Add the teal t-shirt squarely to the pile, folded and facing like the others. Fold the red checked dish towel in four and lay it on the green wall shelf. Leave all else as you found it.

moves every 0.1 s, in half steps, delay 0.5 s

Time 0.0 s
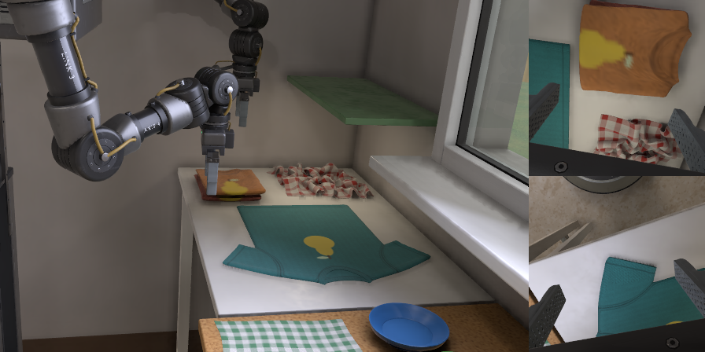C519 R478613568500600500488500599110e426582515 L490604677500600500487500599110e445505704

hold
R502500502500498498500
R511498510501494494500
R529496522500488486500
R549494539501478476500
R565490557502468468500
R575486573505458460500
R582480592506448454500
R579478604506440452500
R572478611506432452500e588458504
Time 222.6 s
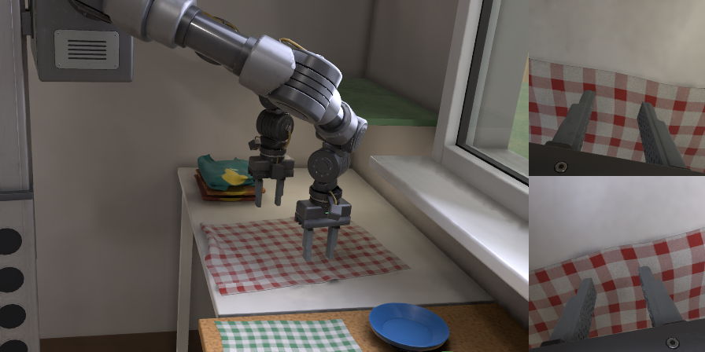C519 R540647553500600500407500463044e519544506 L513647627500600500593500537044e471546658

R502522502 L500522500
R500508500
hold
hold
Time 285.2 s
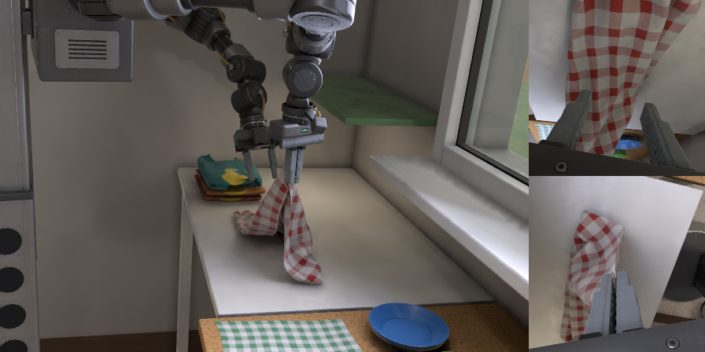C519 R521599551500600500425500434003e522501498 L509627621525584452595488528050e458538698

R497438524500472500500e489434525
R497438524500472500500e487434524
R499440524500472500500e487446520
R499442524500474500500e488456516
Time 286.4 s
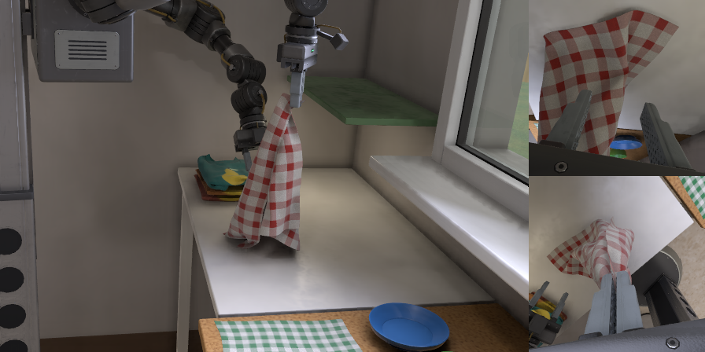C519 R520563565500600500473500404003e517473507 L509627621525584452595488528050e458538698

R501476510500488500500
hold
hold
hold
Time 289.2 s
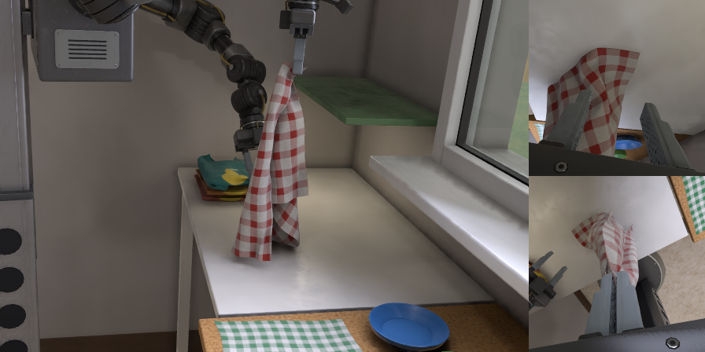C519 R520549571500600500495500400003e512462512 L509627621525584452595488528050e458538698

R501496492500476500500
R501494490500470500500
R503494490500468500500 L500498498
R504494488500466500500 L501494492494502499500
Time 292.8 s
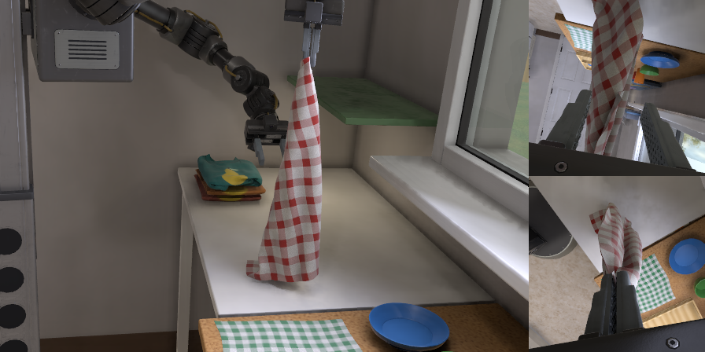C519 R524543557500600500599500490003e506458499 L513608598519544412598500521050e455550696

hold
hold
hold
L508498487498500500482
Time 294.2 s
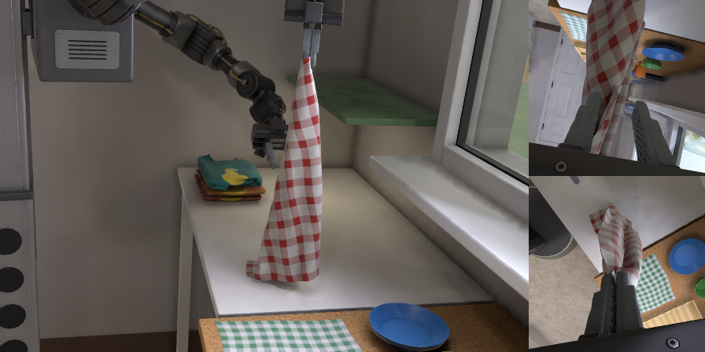C519 R524543557500600500599500490003e506458499 L519607589519540410598500521032e458552688

hold
L500500500
hold
hold
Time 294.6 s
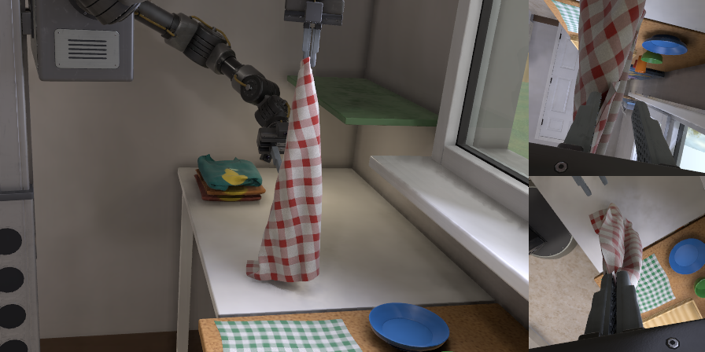C519 R524543557500600500599500490003e506458499 L522607582520538410598500521032e461553681

L500502488498500500492
L501502478496500499500
L502504470
L505504466496500499500
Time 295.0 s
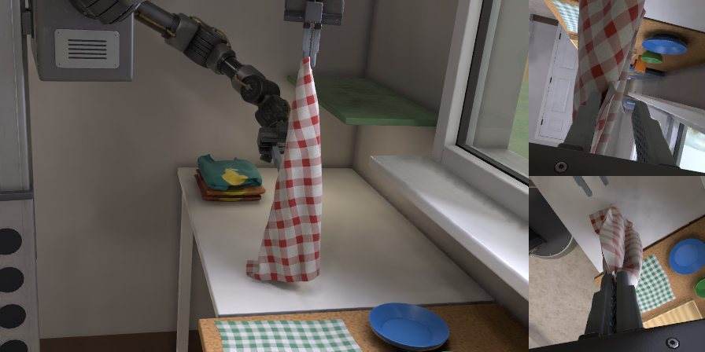C519 R524543557500600500599500490003e506458499 L522607582520538410598500521032e461553681

L503506466
L502504470496500499500
L500502482498500498500
hold
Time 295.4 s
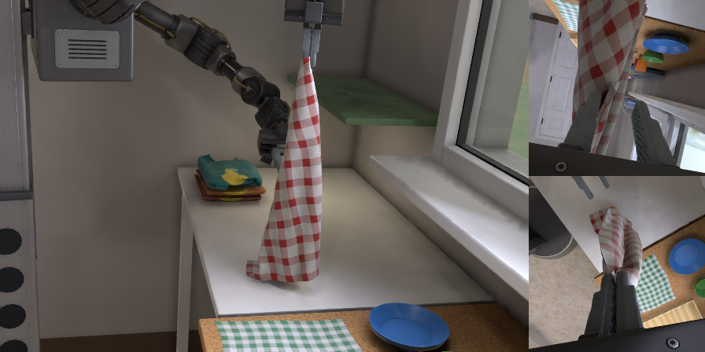C519 R524543557500600500599500490003e506458499 L523607580520536409598500521025e462554678

hold
hold
hold
L503500490
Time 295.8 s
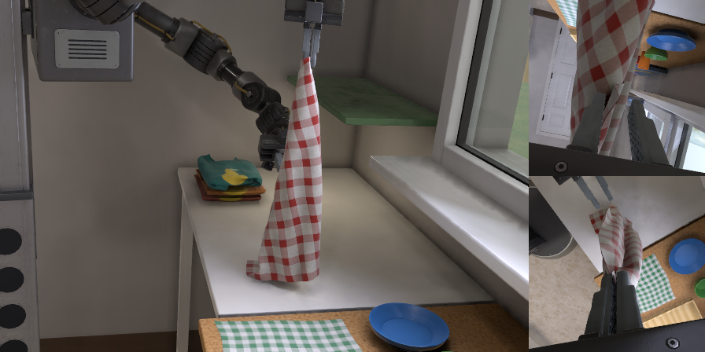C519 R524543557500600500599500490003e506458499 L523608573520534408598501521024e462557673

L507502481498500500500
L510502471496500499500
L510502471496500499500
L510502469496500499500
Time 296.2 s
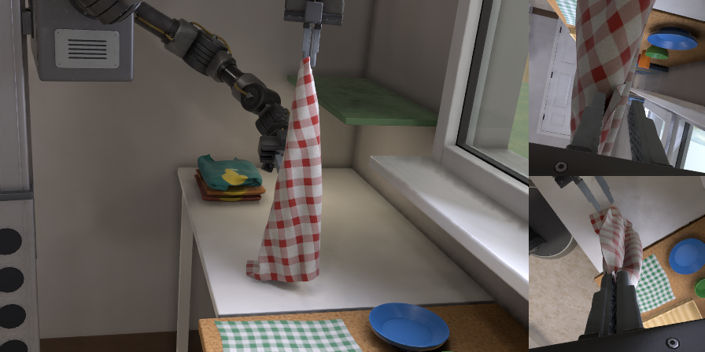C519 R524543557500600500599500490003e506458499 L523608573520534408598500521024e462557673

L507502475
L504500484
L503500494
hold
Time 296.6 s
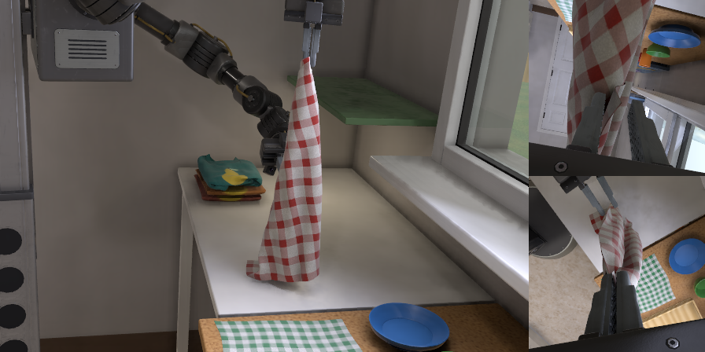C519 R524543557500600500599500490003e506458499 L525609568520532407598500521024e463558668

hold
hold
hold
hold
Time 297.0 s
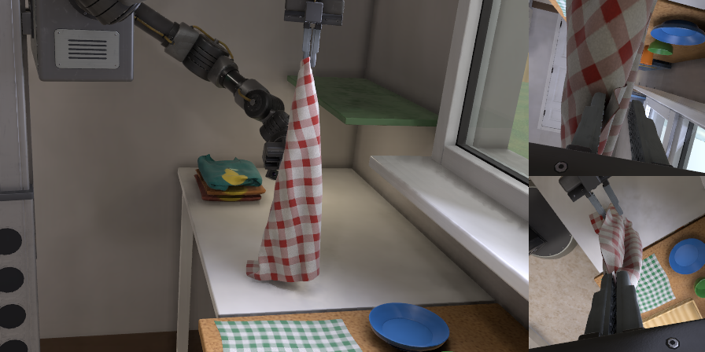C519 R524543557500600500599500490003e506458499 L526609565520531407598500521024e464559664

hold
L500500502498500500476
hold
L498500500500500500500
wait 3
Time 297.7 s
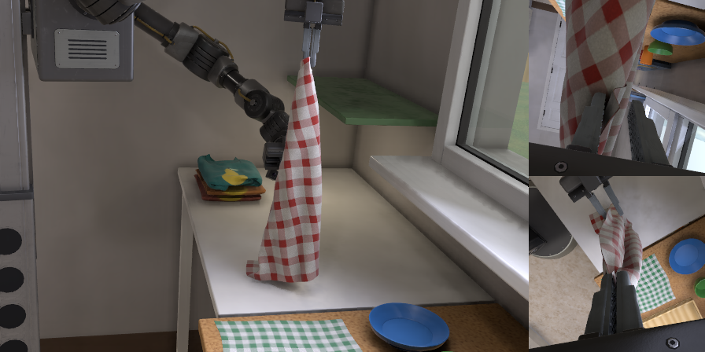C519 R524543557500600500599500490003e506458499 L526609564520531407598500521024e464559664

hold
hold
hold
hold
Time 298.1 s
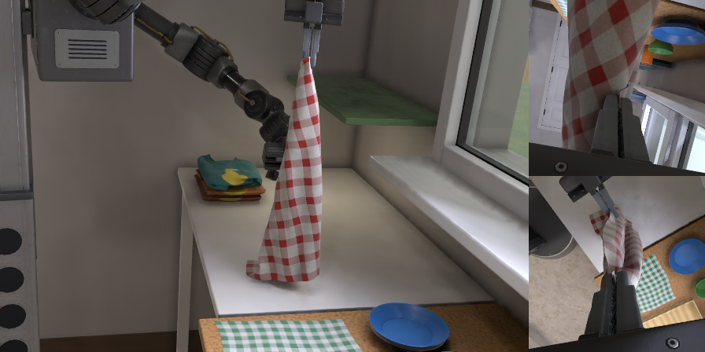C519 R524543557500600500599500490003e506458499 L526609564520531407598500521002e464559664

hold
R498500502500508500500 L498494518502500500500
R500498502500518500500 L495488538506500501500
R499498504500524500500 L493484550508500501500
R499498506500526500500 L491482551508500501500
R499498504500528500500e497494506 L491482551508500501500
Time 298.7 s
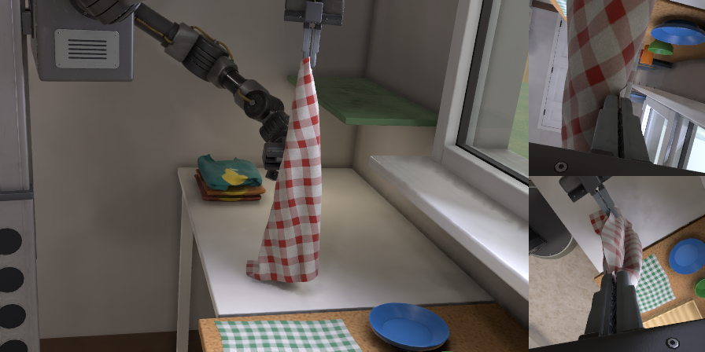C519 R524543557500600500599500490003e506458499 L526609564520531407598500521002e464559664

R499496504500530500500 L491480549510500503500
R501496504500530500500 L492478547510500503500e502460547
R501498504500530500500 L494476548512500502500
R501498504500532500500 L494474548512500502500
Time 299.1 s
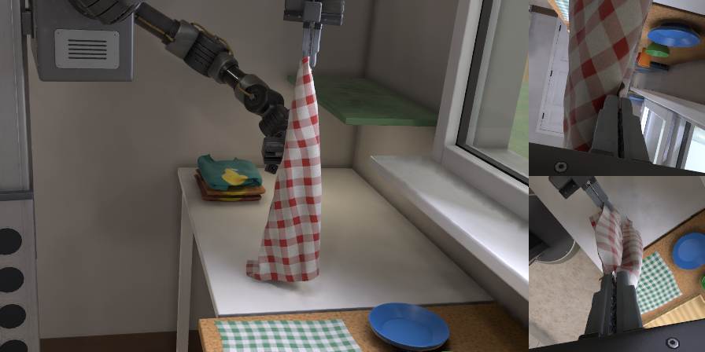C519 R524543557500600500597500478003e507458499 L525607571520535408598500521002e463555673

R501498506500534500500 L494472548514500502500
R503498506500534500500 L496468548516498502500
R503498506500534498500 L496466546516498502500
R505498507501534496500 L496464546516498502500
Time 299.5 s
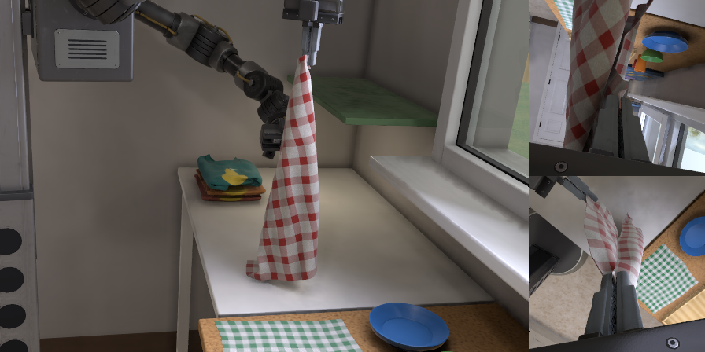C519 R524542558500600500592500461003e506457500 L523603580520540411598500522002e463550680

R507498509501536496500 L496462546518498502500
R509498509503536496500 L498460546518496502500
R511500510503536496500 L498460546520496501500
R513500510503536496500 L500460546520496501500
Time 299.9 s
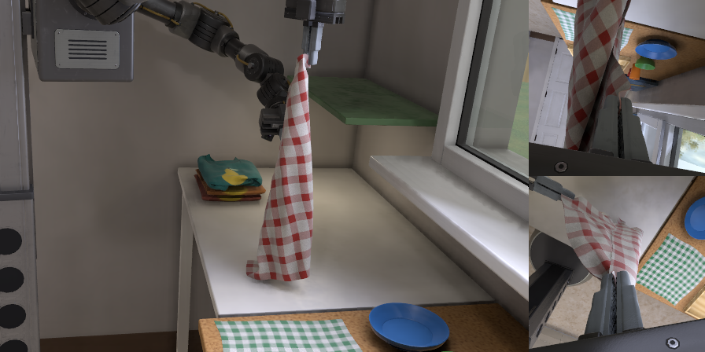C519 R525542559500600500581500441003e507458501 L522598590520549415597499523002e463542689

R513498512503536496500e500496512 L500460544520498503500
R513498512503536496500 L500460544518498502500
R513498512503536496500 L500458544518498502500e501430510
R513500512503538496500 L502456547520498503500e501430508
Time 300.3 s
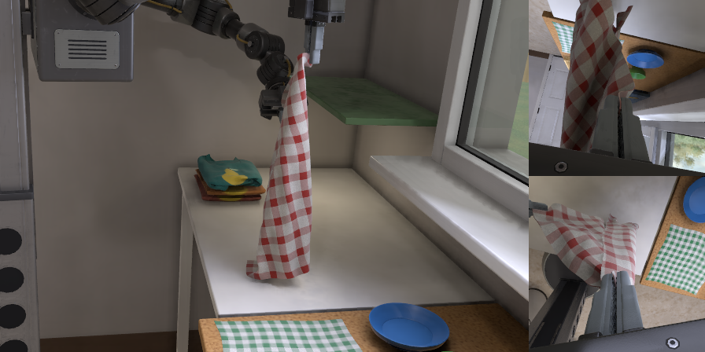C519 R526542561503600501564499423003e508458502 L522590599521559422597498524002e462531695

R515498512503538496500 L502456545520500503500e499430504
R515500512502536498500 L502458543520500505500e498436502
R515500512504536499500 L504456543518500504500
R516500512504536499500 L506454543520498503500
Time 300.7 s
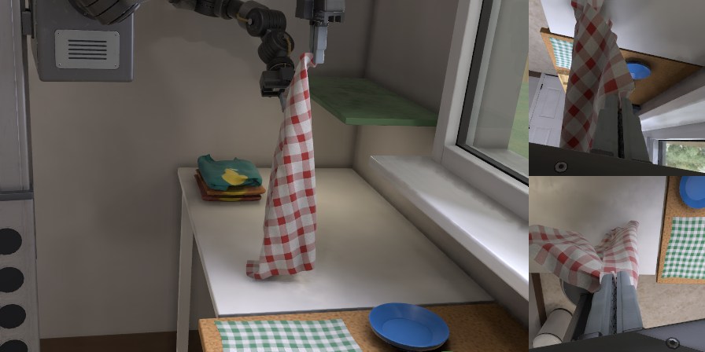C519 R529542563506600501539499408003e508459504 L522581609522570432596495526002e462516700

R518498513504536499500 L508452543520498503500
R518500515502536498500 L507456539520500503500
R520500515502534498500e501492520 L509458540518500502500
R522500515504534499500e495484524 L511460538518500502500
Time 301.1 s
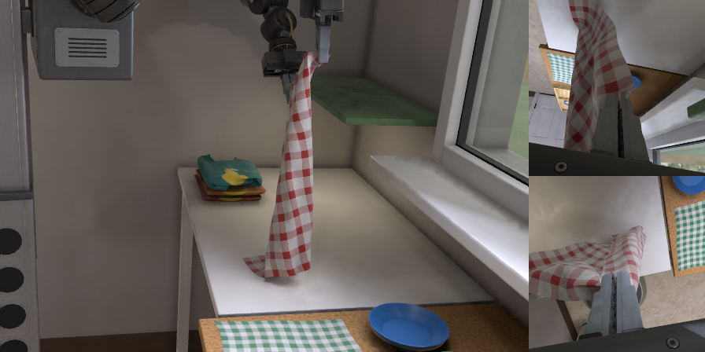C519 R532541565508600501518500402003e509458506 L522574617521577440596494526002e462506700

R520500515504534499500e495488520 L511460538518498502500
R520498515504532499500 L513460536518498502500
R522498515504530499500 L514462534518500502500
R524500515504530499500 L518464531518500502500
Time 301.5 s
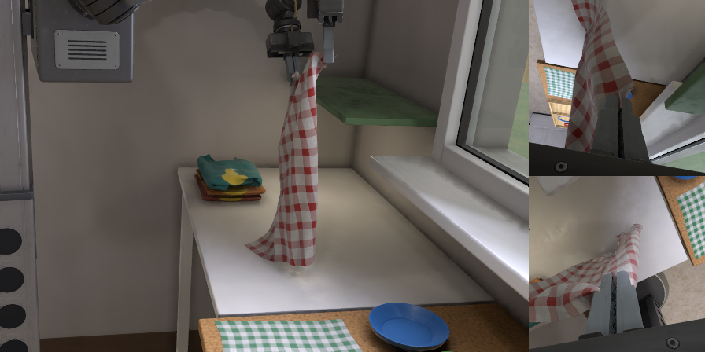C519 R536542568509600502490503401003e511460510 L524563627520586452596492526002e461491698

R524500515504530499500 L520466531518500500500
R524500515504528499500 L522468531516498500500
R524498515504526499500 L522468531516498500500
R524498515502526498500 L523470527516500500500
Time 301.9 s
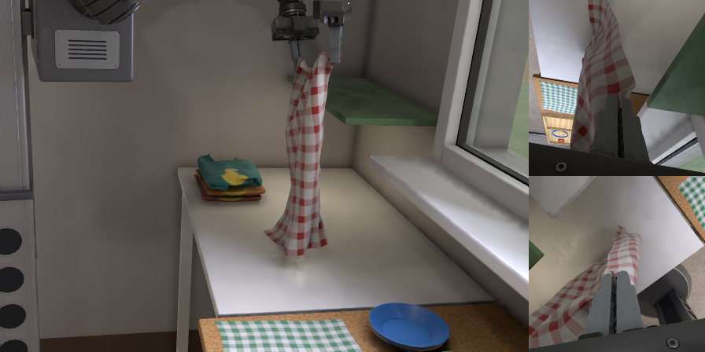C519 R540542571510599502470505405003e510458513 L526556634519590462596491526002e461484694

R524500515502526498500 L523470525516500500500
R524502513503524496500 L525472526514498500500
R522500513505520497500 L523476521512498502500
R515498508502514498500 L514484514508500501500
